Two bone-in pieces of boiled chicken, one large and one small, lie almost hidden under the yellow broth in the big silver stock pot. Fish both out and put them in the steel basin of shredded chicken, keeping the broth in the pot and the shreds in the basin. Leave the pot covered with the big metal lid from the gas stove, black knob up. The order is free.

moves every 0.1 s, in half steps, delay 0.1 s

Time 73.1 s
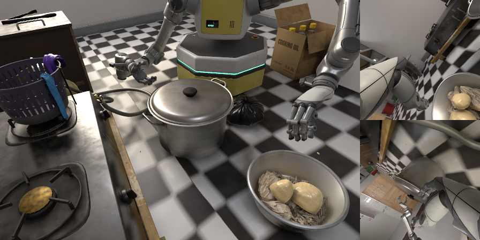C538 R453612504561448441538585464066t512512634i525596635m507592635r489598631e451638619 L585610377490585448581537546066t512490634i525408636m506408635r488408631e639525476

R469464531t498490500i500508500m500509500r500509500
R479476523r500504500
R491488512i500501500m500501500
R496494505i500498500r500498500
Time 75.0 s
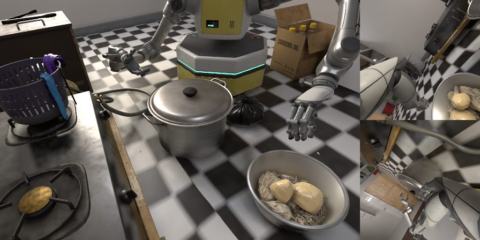C538 R446604512561447441538585463089t510498634i525603635m507604635r489604631e446634623 L585610377490585448581537546066t512490634i525408636m506408635r488408631e639525476

done
